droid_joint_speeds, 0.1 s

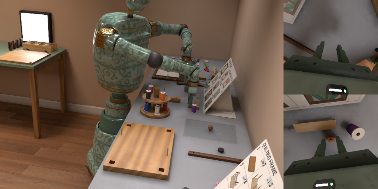R joints 82 -12 -105 49 111 -86 59, 497 82 27, -1 -1 -100, 50 -86 0, 33. L joints 88 73 -100 132 103 -93 54, 339 301 110, -1 0 -100, -57 -82 0, 41. Torso joints 333. Base. Camera 1156 -1558 778, -49 79 -38, 83 55 6

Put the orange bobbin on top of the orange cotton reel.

[-0.09, -0.05, 0.00, -0.14, -0.06, 0.05, -0.09, 0.70, 0.00, 0.00, 0.00, 0.00, 0.00, 0.00, 0.00, 0.63, 0.000, 0.000, 0.000, 0.00]
